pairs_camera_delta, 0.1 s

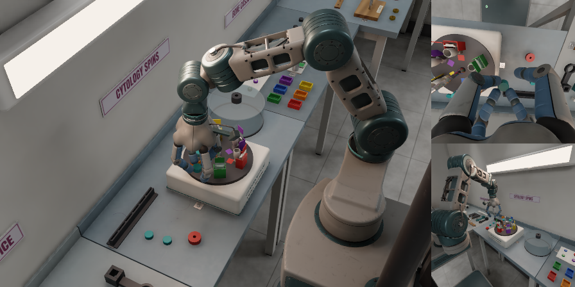R -46 54 1212, 0 72 70, -92 28 -28, 20, tips 0 -18 158, 43 0 158, 0 20 157, -21 0 157. Base. Camera 1055, -1 -72 -69

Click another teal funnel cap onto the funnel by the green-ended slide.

position x=+30 y=-38 z=+5 rotation rx=+0.1 ry=+0.4 rz=-0.4 grip=-15 thumb thumb_x=+0 thumb_y=+3 thumb_z=-1 index index_x=+1 index_y=+0 index_z=+0 middle middle_x=+0 middle_y=-4 middle_z=-1 ring ring_x=+0 ring_y=+0 ring_z=+0 | base forward=+0 left=+0 turn_left=+0.0
